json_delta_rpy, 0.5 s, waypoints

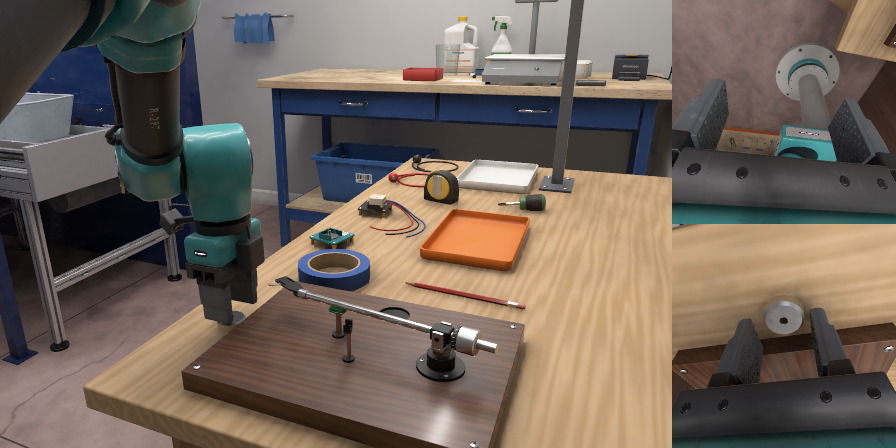R 680 73 36, 0 -1 -100, 100 1 0, 46. L 551 306 318, 0 0 -100, 0 -100 0, 94. Camera 147 -335 374, 85 41 -34, 42 -91 -2

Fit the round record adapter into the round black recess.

{"right": {"position": {"x": -0.1, "y": 2.6, "z": -18.0}, "rotation": {"roll": 0.0, "pitch": 0.0, "yaw": -0.2}}, "left": {"position": {"x": 0.1, "y": 0.0, "z": 0.0}}}
